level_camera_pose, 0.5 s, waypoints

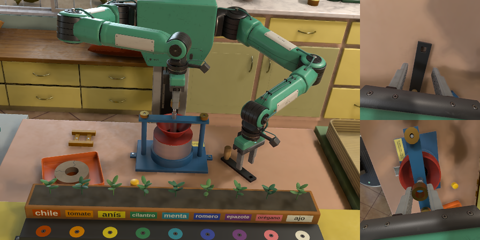R 34 771 1254, 1 100 -1, 4 -1 -100, 30. L 294 962 1183, 0 100 1, -78 0 -63, 50. Base. Camera 1791, 4 56 83, 100 -6 0
R508693564501600499504499400030 L573741546500600501422500437050 B500500500

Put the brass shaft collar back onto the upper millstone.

R508696563501600499504499400020
